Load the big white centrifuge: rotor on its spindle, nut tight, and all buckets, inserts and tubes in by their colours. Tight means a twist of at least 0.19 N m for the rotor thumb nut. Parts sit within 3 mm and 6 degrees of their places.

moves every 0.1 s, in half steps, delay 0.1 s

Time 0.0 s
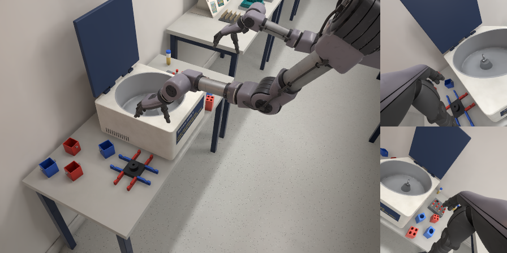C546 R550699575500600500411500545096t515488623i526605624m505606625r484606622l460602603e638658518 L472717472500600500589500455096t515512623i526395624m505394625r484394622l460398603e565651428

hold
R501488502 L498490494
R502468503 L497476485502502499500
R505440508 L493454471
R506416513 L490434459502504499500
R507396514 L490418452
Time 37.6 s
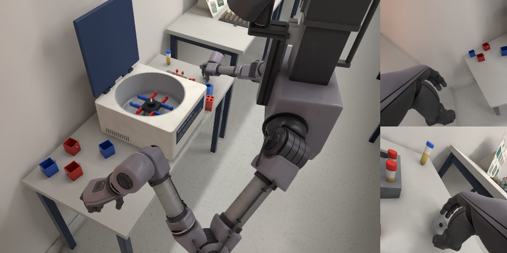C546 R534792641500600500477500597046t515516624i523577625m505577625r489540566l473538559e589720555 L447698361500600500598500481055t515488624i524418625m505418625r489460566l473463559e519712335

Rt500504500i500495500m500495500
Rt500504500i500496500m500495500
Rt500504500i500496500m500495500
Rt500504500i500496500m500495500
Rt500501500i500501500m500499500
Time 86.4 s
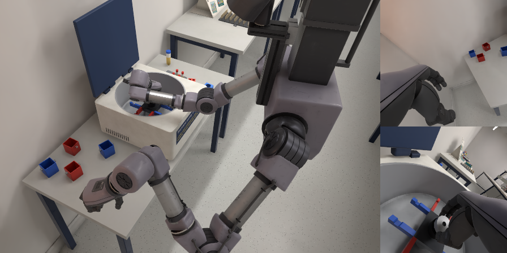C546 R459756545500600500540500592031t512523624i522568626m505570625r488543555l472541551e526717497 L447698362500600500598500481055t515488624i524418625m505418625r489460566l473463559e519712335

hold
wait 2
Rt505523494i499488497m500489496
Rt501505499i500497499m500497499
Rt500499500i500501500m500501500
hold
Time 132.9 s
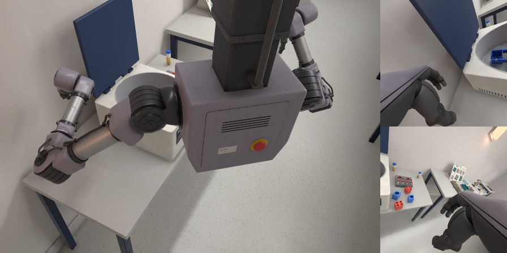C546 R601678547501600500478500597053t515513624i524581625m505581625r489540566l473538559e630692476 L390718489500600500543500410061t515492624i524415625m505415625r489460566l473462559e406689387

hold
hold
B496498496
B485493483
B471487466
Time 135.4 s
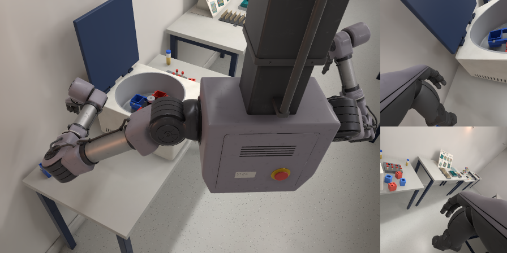C546 R639678512501600500495500600053t515513624i524581625m505581625r489540566l473538559e655692438 L392733482493599487552492415067t515494624i524413625m505412625r489460566l473462559e415683385

L399562454504476501500
L404566450510478500500
L408568449515482499500
L417576447518486493500
L423582446520488492500
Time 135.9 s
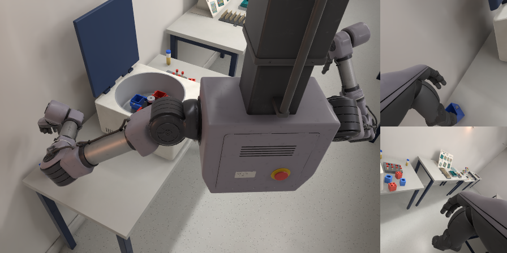C546 R639678512501600500495500600053t515513624i524581625m505581625r489540566l473538559e655692438 L365750469496599491569496428067t515494624i524413625m505412625r489460566l473462559e415683382

L437588459515488497500
L456592475506486499500
L481578492
L496556501500496502500
L500528502500498502500
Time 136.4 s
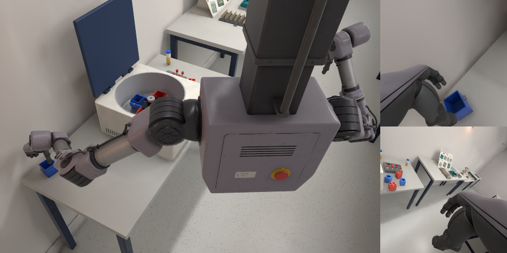C546 R639678512501600500495500600053t515513624i524581625m505581625r489540566l473538559e655693438 L350773460501600500577500436067t515494624i524413625m505412625r489460566l473462559e423695390

hold
hold
hold
L502502500
hold
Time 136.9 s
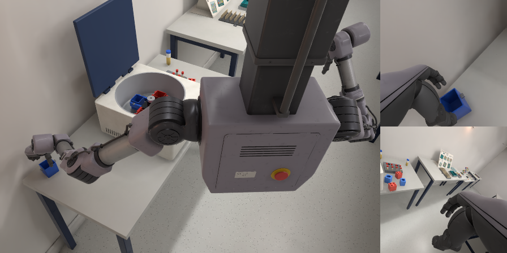C546 R639678512501600500495500600053t515513624i524581625m505581625r489540566l473538559e655693438 L350776460500600500577500436067t515494624i524413625m505412625r489460566l473462559e425698394

hold
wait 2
L498508498t500498500i500502500m500502500
L498518498t500494500i500505500m500505500
L500526498
L500528500t500495500i500505500m500505500
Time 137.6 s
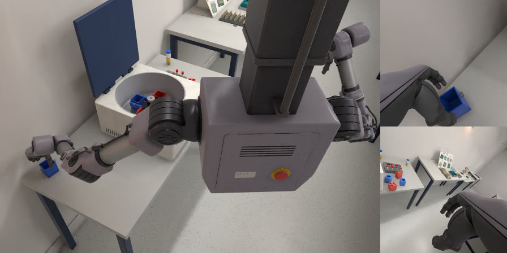C546 R639678512501600500495500600053t515513624i524581625m505581625r489540566l473538559e655693438 L350778460500600500577500436063t515493624i524415625m505414625r489460566l473462559e426699395

L500524500t500496500i500505500m500505500
L500514500t500496500i500505500m500505500
Lt500496500i500505500m500505500
Lt500496500i500505500m500505500
Lt500501500i500505500m500505500
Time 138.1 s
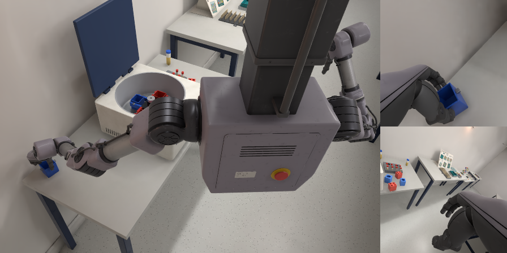C546 R639678512501600500495500600053t515513624i524581625m505581625r489540566l473538559e655693438 L350783460500600500577500436049t515486624i523422625m505422625r489460566l473462559e429700401

Lt500497500i500501500m500502500
Lt500489499i500503500m500503499r500500498l500500498
Lt501481498i500505499m500505498r500500497
Lt501481497i499507499m500507498l500500497
L498500500t502481497i499510498m500510497r500500497
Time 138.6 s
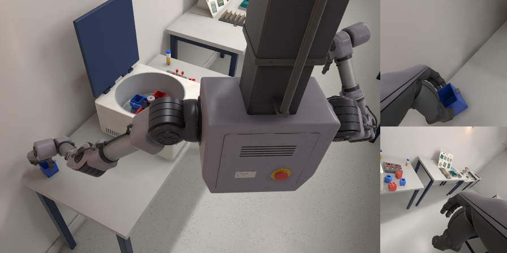C546 R639678512501600500495500600053t515513624i524581625m505581625r489540566l473538559e655692438 L350783459500600500577500436045t515484624i523424626m505423625r489460563l473462557e429700401

Li499511498r500500497l500500498
Ll500500498
Lr500500497l500500498
hold
L500494498m500510498r500499497l500499498
L500480498
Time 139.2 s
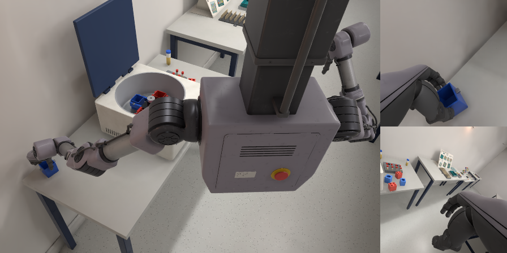C546 R639678512501600500495500600053t515513624i524581625m505581625r489540566l473538559e655692438 L350783459500600500577500436045t515484624i523424625m505424625r489460559l473462554e429700402

L504460503
L512442511r500499499l500499498
L532426523500498500500
L558416536
L577414546500496498500r500499499l500499499
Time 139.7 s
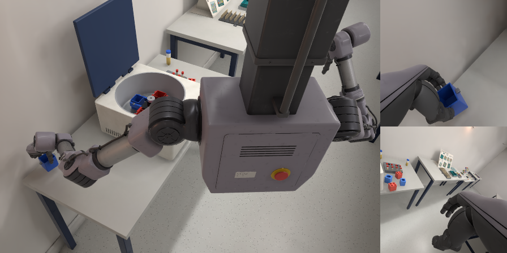C546 R639678512501600500495500600053t515513624i524581625m505581625r489540566l473538559e655692438 L353771462499600500578500437045t515484625i523424625m505424625r488458557l472461552e424696388

L586420552500496498500
L591426557500496498500
L595432557500496498500
L598436560500496498500
L596442560500494498500
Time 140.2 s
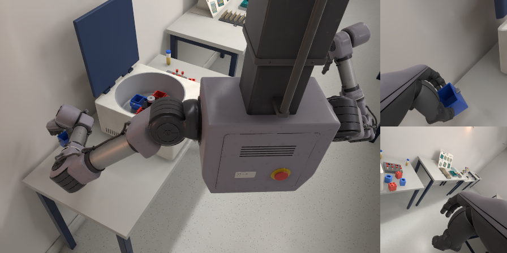C546 R639678512501600500495500600053t515513624i524581625m505581625r489540566l473538559e655693438 L380748477500600500580500441045t515484625i523424625m505424625r488457556l472460551e421693383

L600444563
L602446563498496500500
L604452563498494500500
L605456566
L605458566500496500500
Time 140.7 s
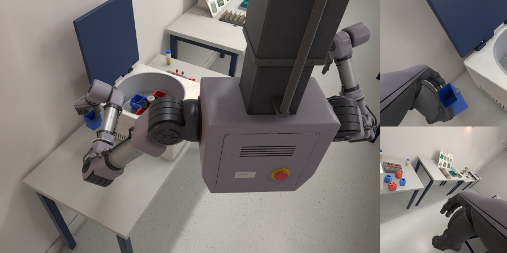C546 R639678512501600500495500600053t515513624i524581625m505581625r489540566l473538559e655693438 L405735492500600500583500445045t515484625i523424625m505424625r488457556l472460551e438708399

L605462566500494500500
L611468569498494500500
L609474568498496500500
L609478566500496500500
L608486564500494500500
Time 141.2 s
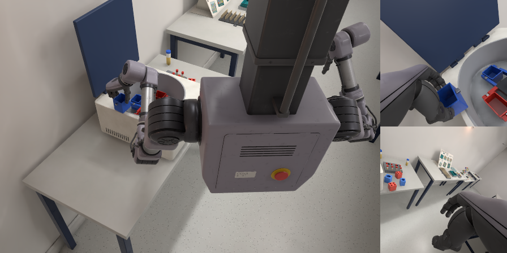C546 R639678512501600500495500600053t515513624i524581625m505581625r489540566l473538559e655693438 L434725510500600500586500449045t515484625i523424625m505424626r488457556l472460551e472715427

L609498566
L611508567500496500500
L606528564500496500500
L597550558500496500500
L577572546502496498500
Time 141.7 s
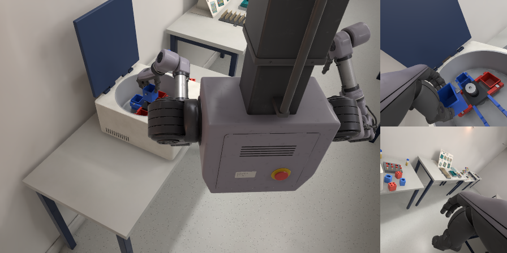C546 R639678512501600500495500600053t515513624i524581625m505581625r489540566l473538559e655693438 L464726528500600499588500453045t515484625i523424625m505424626r488457556l472460551e500707442

L555590533502496498500
L531588518
L513568509
L502544502
hold
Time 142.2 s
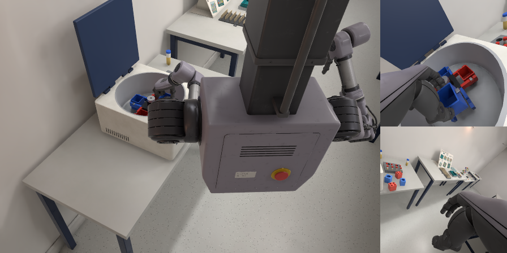C546 R639678512501600500495500600053t515513624i524581625m505581625r489540566l473538559e655693438 L478748536500600499589500455045t515484625i523424625m505424626r488457556l472460551e506705444

L498504500
hold
hold
hold
L498500500
L498502498498500500500
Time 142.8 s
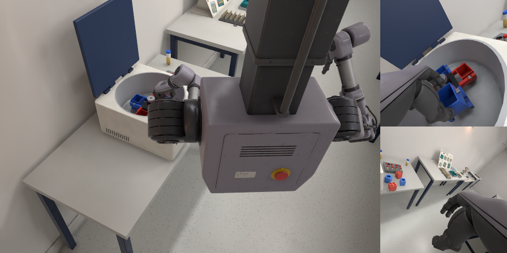C546 R639678512501600500495500600053t515513624i524581625m505581625r489540566l473538559e655692438 L478750536500600500589500455045t515484625i523424625m505424626r488457556l472460551e506705443

L500504498
L500504498498500502500
L500506498
L500508500
L500508500
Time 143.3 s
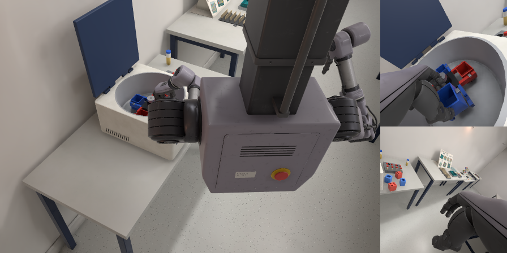C546 R639678512501600500495500600053t515513624i524581625m505581625r489540566l473538559e655692438 L478752535500600498589500455045t515484625i523424625m505424626r488457556l472460551e506705443

L500508502
hold
hold
hold
hold
L500512498500502498500
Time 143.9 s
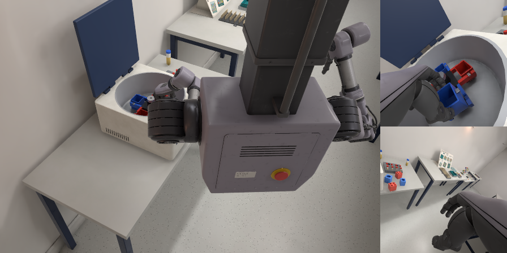C546 R639678512501600500495500600053t515513624i524581625m505581625r489540566l473538559e655692438 L478753536500600498589500455045t515484625i523424625m505424626r488457556l472460551e505705443

L500526498
L500534498
L500534500
L500532502
L498528500
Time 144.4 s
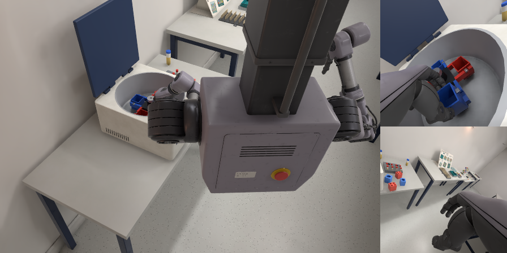C546 R639678512501600500495500600053t515513624i524581625m505581625r489540566l473538559e655692438 L478760535500600498589499454045t515484625i523424625m505424625r488457556l472460551e505705443

L498520500
L500514500
L500508502
L500506502
hold
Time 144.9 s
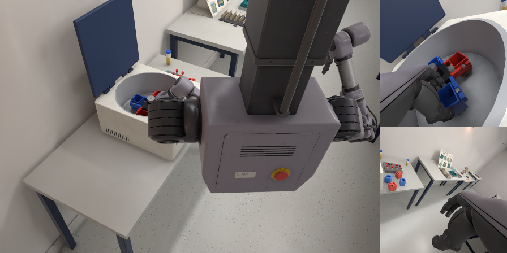C546 R639678512501600500495500600053t515513624i524581625m505581625r489540566l473538559e655692438 L478765535501600498589499454045t515484625i523424625m505424625r488457556l472460551e504705444

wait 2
Lt500490499i500505500m500504499
Lt499500500i500501500m500501500
Lt500501500i500499500m500499500
L500498498
L500484498t501500500i500499500m500499500
L500464500500502500500i500499500m500499500
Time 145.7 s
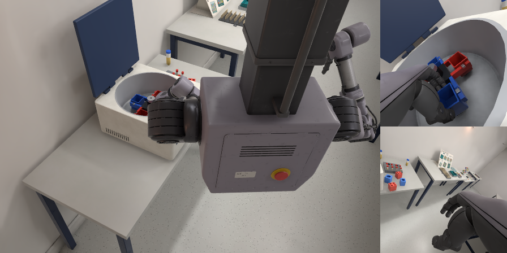C546 R639678512501600500495500600053t515513624i524581625m505581625r489540566l473538559e655693438 L478765535500600498589499454049t515487625i523423625m505423626r488457556l472460551e504705443

L494436499500510500500t500504500i500495500m500495500
L489416492498518500500t500506500i501492500m500492500r500502505l500501504
L478404477498530500500t499505500r500503506l501503505
L465402469500538500500t500502500r500503507l501502506
L453404458500542500500i500499500r500501506l500501505
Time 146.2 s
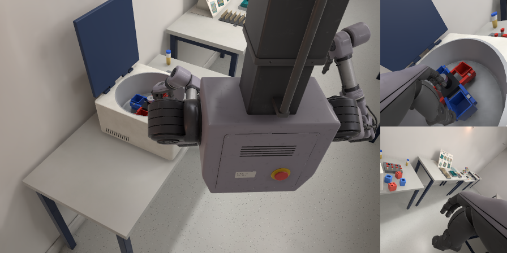C546 R639678512501600500495500600053t515513624i524581625m505581625r489540566l473538559e655692438 L475747533501600498582499442060t515491625i524416626m505416626r488459560l473461554e504709439

L450406455500546500500l500500504
L444410452500548500500
L439414447500548500500
L438420445500548500500r500500501
L434420442500548500500
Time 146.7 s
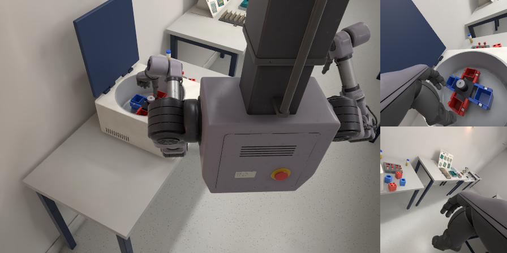C546 R639678512501600500495500600053t515513624i524581625m505581625r489540566l473538559e655692438 L460720519500600499546500411062t515492625i524415625m505415626r489460565l473462559e484715431

L436428444500542500500
L439436449500536498500
L446446455498530498500
L453454458498524500500
L465466469500516498500
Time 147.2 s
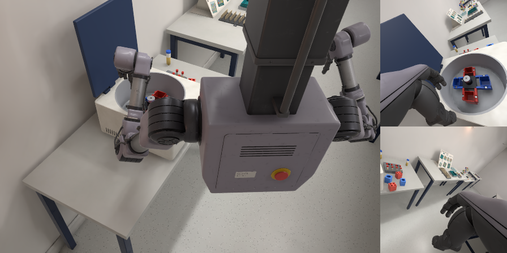C546 R639678512500600500495500600053t515513624i524581625m505581625r489540566l473538559e655692438 L444702505499600500512500401062t515492625i524415625m505415626r489460566l473462559e444707419

L476478479500508498500
L487488491
L496496499500500498500
hold
hold
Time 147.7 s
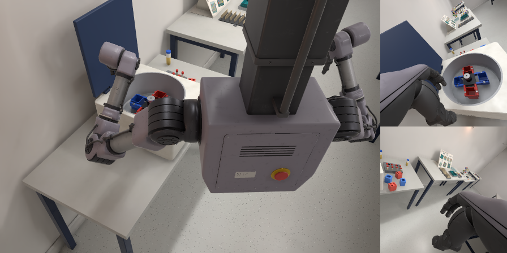C546 R639678512501600500495500600053t515513624i524581625m505581625r489540566l473538559e655692438 L440698501499600500506500400062t515492625i524415625m505415626r489460566l473462559e434701413

hold
B501498504
B502494510
B504490518
B505485525
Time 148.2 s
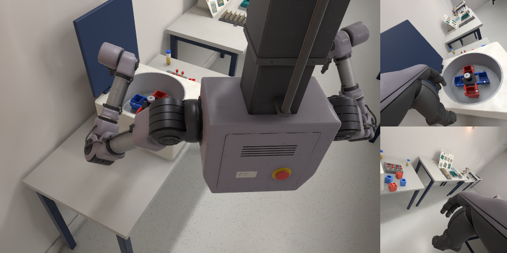C546 R638678515501600500493500600053t515513624i524581625m505581625r489540566l473538559e656693442 L438698499499600500508500400062t515492625i524415625m505415626r489460566l473462559e435701411

B506481532
B508477539
B510473545
B511469551
B512467556
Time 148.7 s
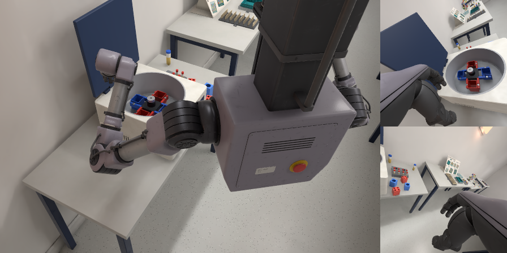C546 R631679530501600500481500598053t515513624i524581625m505581625r489540566l473538559e657693458 L435698489499600500520500402062t515492625i524415625m505415626r489460566l473462559e441701402

B513464562
B514462566
B516460569
B517457574
B518454579
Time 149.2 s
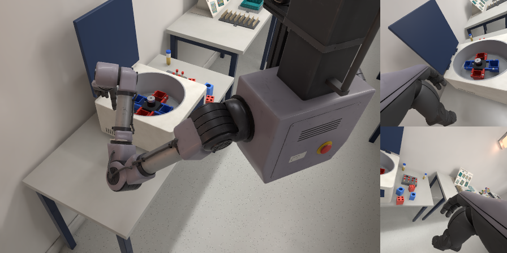C546 R612678555501600500458500591053t515513624i524581625m505581625r489540566l473538559e655693492 L431698470499600500543500410062t515492625i524415625m505415626r489460566l473462559e459701386

B518453580
B519453582
B519453583
B518453581
B519452582
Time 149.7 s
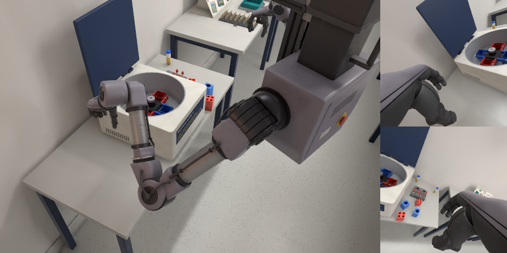C546 R580678581501600500432500574053t515513624i524581625m505581625r489540566l473538559e639693534 L434698444499600500568500427062t515492625i524415625m505415626r489460566l473462559e485700372

B518453580
B518454579
B517455577
B517457574
B516459572
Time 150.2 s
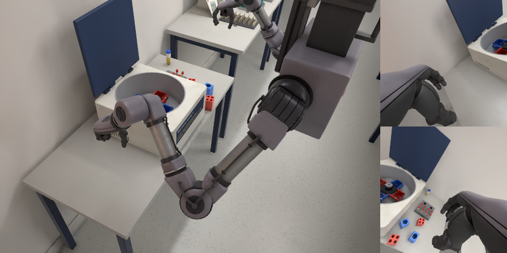C546 R541678595501600500413500549053t515513624i524581625m505581625r489540566l473538559e612693568 L444698420500600500587500451062t515492625i524415625m505415626r489460566l473462559e515700368

B515461567
B513464562
B512467557
B511469552
B510472546
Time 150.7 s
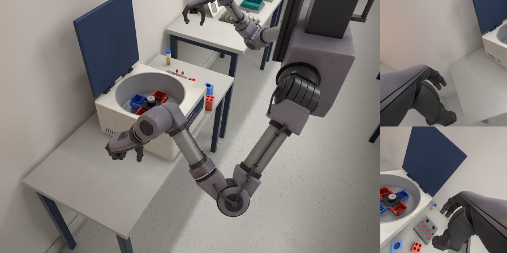C546 R508678597500600501403500526053t515513624i524581625m505581625r489540566l473538559e583693589 L457698403500600500597500475062t515492625i524415625m505415626r489460566l473462559e539701371

B508477539
B507481533
B505485526
B504489519
B502493512
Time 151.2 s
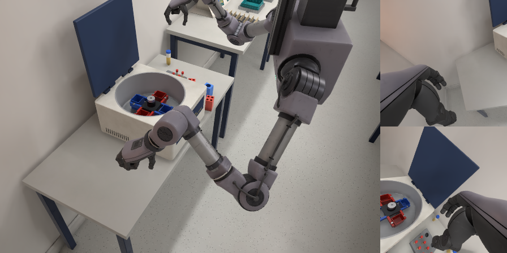C546 R488678594500600501401500511053t515513624i524581625m505581625r489540566l473538559e563693598 L467698396500600499599500490062t515492625i524415625m505415626r489460566l473462559e553701376

hold
hold
hold
hold
hold
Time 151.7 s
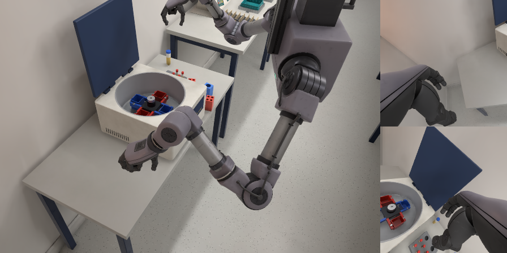C546 R486678594500600501400500510053t515513624i524581625m505581625r489540566l473538559e562693599 L468698395500600499600500491062t515492625i524415625m505415626r489460566l473462559e554701376

R508518506t500496500i500504500m500503500
R515540513
R525566521t500497500
R529584525500502500500i500501500
R533600528502502498500
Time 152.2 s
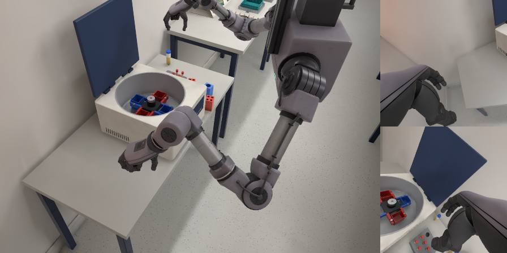C546 R491692598500600501401500511060t515510624i524584625m505584625r489540566l473538559e582689609 L468698395500600499600500491062t515492625i524415625m505415626r489460566l473462559e554701376

R535612530502502496500
R535616530502504496500
R533616530502504496500
R533614528
R535616530500502502500
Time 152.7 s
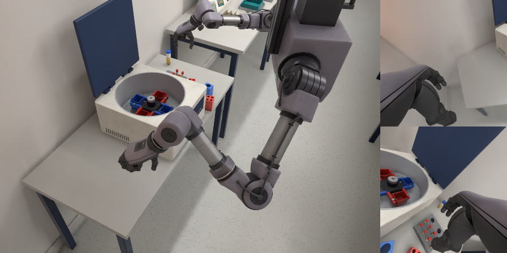C546 R500723606504600503401504513060t515509624i524584625m505584625r489540566l473538559e603684614 L468698395500600499600500491062t515492625i524415625m505415626r489460566l473462559e554701376

R538612532498500506500
R537614530494498508500
R531614526
R525618521
R519612513
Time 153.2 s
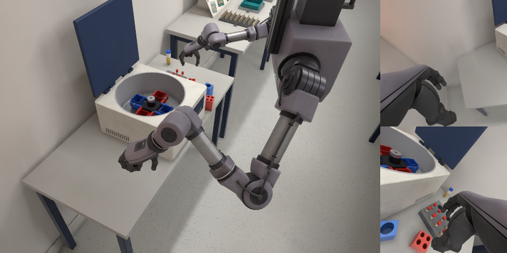C546 R509752613500600500401500512060t515509624i524584625m505584625r489540566l473538559e613690609 L468698395500600499600500491062t515492625i524415625m505415626r489460566l473462559e554701376

R511600511500502500500
R506574506
R502548500
R500526500
hold
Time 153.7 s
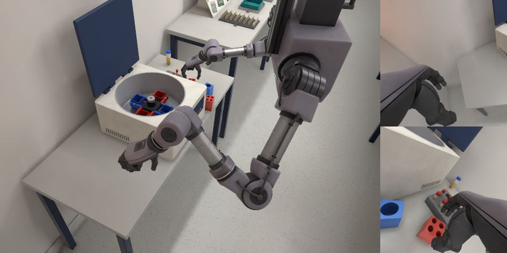C546 R511773615500600500401500513060t515509624i524584625m505584625r489540566l473538559e612707594 L468698395500600499600500491062t515492625i524415625m505415626r489460566l473462559e554701376

R500500502
hold
R500500500
hold
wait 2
R500508500t500504500i500496500m500496500
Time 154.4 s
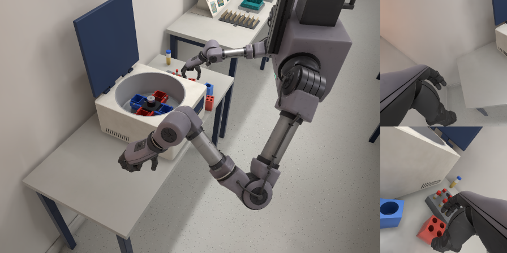C546 R511773615500600500401500513060t515509624i524584625m505584625r489540566l473538559e612707594 L468698395500600499600500491062t515492625i524415625m505415626r489460566l473462559e554701376

R500518498t500505500i500495500m500495500
R500522496500500502500t500505500i500495500m500495500
R502524498t500504500i500495500m500495500
R502520500t500504500i500495500m500495500
R500512502t500504500i500495500m500495500
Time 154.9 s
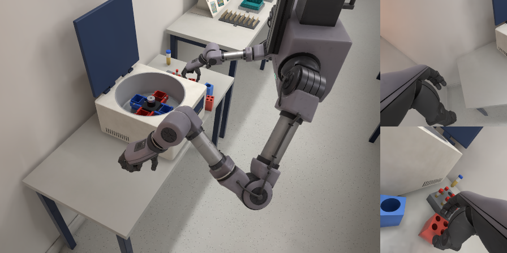C546 R511778615500600500401500513048t515515624i523578625m505578625r489540566l473538559e611710590 L468698395500600499600500491062t515492625i524415625m505415626r489460566l473462559e554701376

Rt500504500i500495500m500495500
Rt500504500i500495500m500495500
R500500500t499500500i500495500m500495500
Rt500509498i500496499m500496498
Rt502528493i499488497m500488496r500500498l500500498
Rt505545483i498481494m500481492r500500497
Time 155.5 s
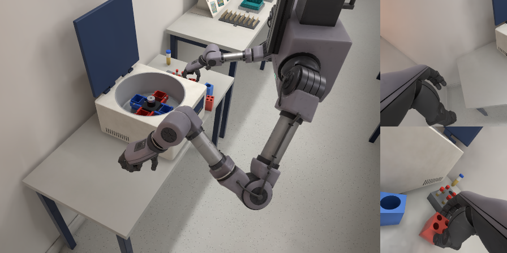C546 R511779615499600500401499513040t515517624i523572625m505572626r489540566l473538559e611710590 L468698395500600499600500491062t515492625i524415625m505415626r489460566l473462559e554701376

R500496500t506547480i498477493m500478491l500500497
R500480500t506547479i498475492m500476490r500500497
R500460500r500500497l500500498
R500434502l500500498
R500410502r500500497l500500498
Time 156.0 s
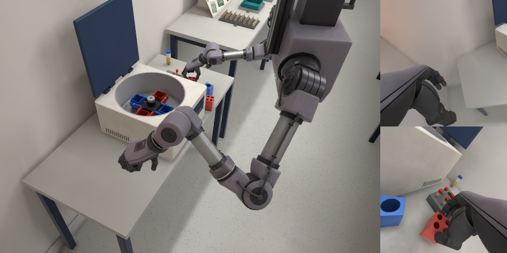C546 R511775615499600500401499513036t514521624i523572625m505572625r489540561l473538556e612708592 L468698395500600499600500491062t515492625i524415625m505415626r489460566l473462559e554701376

R500390502
R496378498502498498500t507546479r500501497l500501498
R481382479506490492500
R464388458511484489500
R453400438504474494500r500501499l500501498
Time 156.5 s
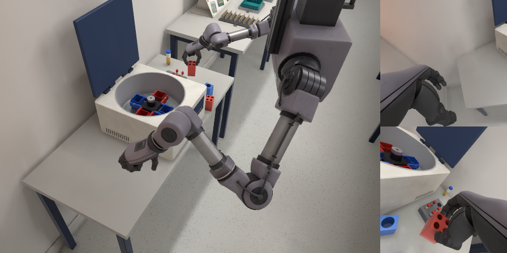C546 R510745614502600503401501510036t514521624i523572625m505572625r488541557l473539553e614684613 L468698395500600500600500491062t515492625i524415625m505415626r489460566l473462559e554701376

R450412423494464502500
R446432415490458506500
R438450407490458506500r500501499l500501499
R431466397494458504500
R427476396498460502500
